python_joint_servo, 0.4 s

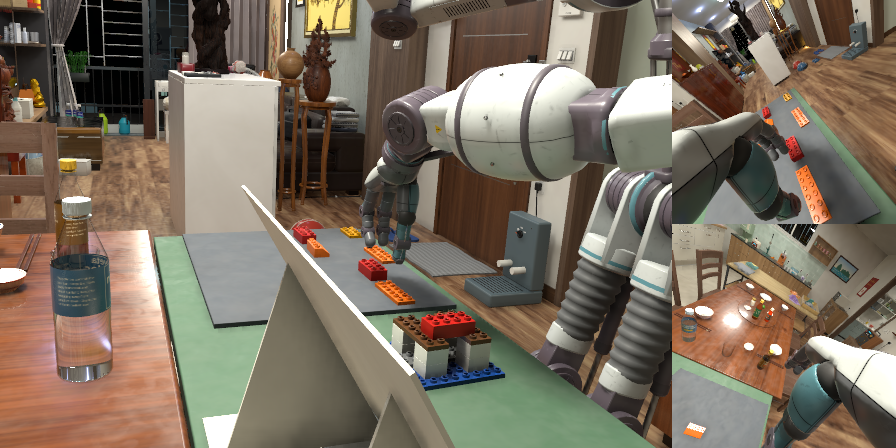R joints 74 47 -47 119 54 -101 53, 640 -187 514, 0 -1 -100, 100 0 0, 119, tips 21 -14 152, 30 130 154, 6 130 155. L joints 47 48 -68 112 70 -51 -28, 487 63 95, 1 -2 -100, -17 99 -2, 68, tips 21 -14 153, 34 -102 155, 9 -102 155. Torso joints 566. Camera 779 1088 398, -19 -95 -25, -98 18 5
right.servo_j([1.297, 0.813, -0.812, 2.076, 0.944, -1.766, 0.928])
right.gripper.move(0.119)
right.move_thumb(0.021, -0.014, 0.152)
right.move_index(0.030, 0.130, 0.154)
right.move_middle(0.006, 0.130, 0.155)
left.servo_j([0.824, 0.839, -1.193, 1.956, 1.230, -0.882, -0.485])
left.gripper.move(0.068)
left.move_thumb(0.021, -0.014, 0.153)
left.move_index(0.034, -0.102, 0.155)
left.move_middle(0.009, -0.102, 0.155)
torso.move(0.566)

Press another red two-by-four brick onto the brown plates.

right.servo_j([1.296, 0.813, -0.812, 2.077, 0.944, -1.765, 0.929])
left.servo_j([0.827, 0.675, -1.223, 1.895, 1.104, -0.914, -0.383])
left.move_thumb(0.022, -0.014, 0.153)
